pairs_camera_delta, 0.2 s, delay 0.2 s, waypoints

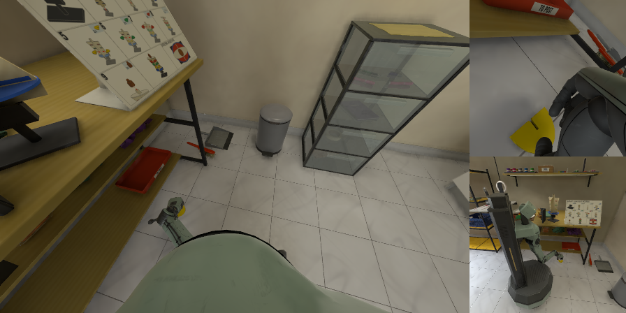R -373 352 1017, 0 64 77, -15 -76 63, 22, tips 22 28 128, 23 84 130, 8 53 89, -13 48 79. Base. Head -10 49. Camera 1049, 0 -65 -76

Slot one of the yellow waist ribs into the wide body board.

position x=+1 y=-1 z=+2 rotation rx=+0.0 ry=-3.9 rz=-4.6 grip=+12 thumb thumb_x=-4 thumb_y=-9 thumb_z=+8 index index_x=-2 index_y=+9 index_z=+7 middle middle_x=+0 middle_y=+0 middle_z=+0 ring ring_x=+0 ring_y=+0 ring_z=+0 | base forward=+0 left=+0 turn_left=+0.0
